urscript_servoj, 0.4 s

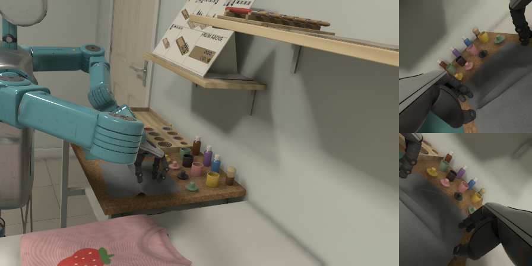R joints 100 59 -103 134 43 -74 84, 463 -211 54, 0 0 -100, 100 0 0, 40, tips 11 19 125, 26 71 129, 3 77 128. L joints 106 11 -106 114 53 -84 109, 464 -13 54, 0 0 -100, -100 1 0, 26, tips 12 -25 123, 25 -64 128, 3 -68 126. Torso joints 238. Base. Camera 45 -1157 563, 49 81 -32, 87 -47 15
servoj([1.7442, 1.0335, -1.7891, 2.3473, 0.7506, -1.2983, 1.4720]) # right
rq_move(149) # right
set_thumb([0.011, 0.019, 0.125]) # right
set_index([0.026, 0.071, 0.129]) # right
set_middle([0.003, 0.077, 0.128]) # right
servoj([1.8570, 0.1901, -1.8582, 1.9819, 0.9175, -1.4587, 1.9034]) # left
rq_move(185) # left
set_thumb([0.012, -0.025, 0.123]) # left
set_index([0.025, -0.064, 0.128]) # left
set_middle([0.003, -0.068, 0.126]) # left
set_torso([0.238])
set_base([0.000, 0.000, 0.0000])

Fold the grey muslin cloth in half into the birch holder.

servoj([1.7258, 1.0088, -1.7935, 2.3409, 0.7274, -1.3050, 1.4948]) # right
rq_move(47) # right
set_thumb([0.014, 0.000, 0.124]) # right
set_index([0.022, 0.097, 0.126]) # right
set_middle([0.004, 0.094, 0.126]) # right
servoj([1.8575, 0.1698, -1.8803, 1.9545, 0.9156, -1.4406, 1.9167]) # left
rq_move(115) # left
set_thumb([0.014, -0.013, 0.123]) # left
set_index([0.023, -0.081, 0.126]) # left
set_middle([0.004, -0.081, 0.126]) # left
